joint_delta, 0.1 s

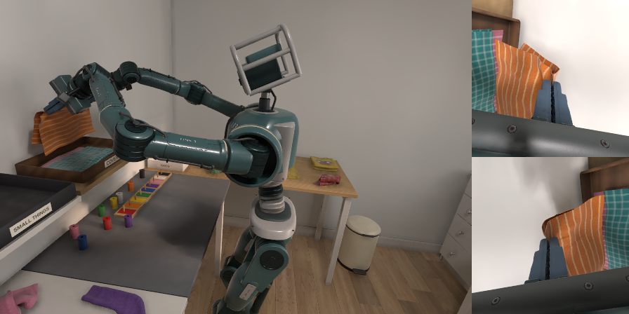R joints 109 6 -84 58 57 -71 -34, 696 -12 544, 84 2 -55, -55 1 -84, 2. L joints 102 28 -74 73 54 -73 -46, 700 171 540, 83 0 -55, 55 -1 83, 2. Torso joints 454. Base. Camera 16 930 732, 10 -93 -35, -99 -13 6

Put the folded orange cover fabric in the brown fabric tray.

R488470500427494533468498 L493472499438495531475498 B500500500
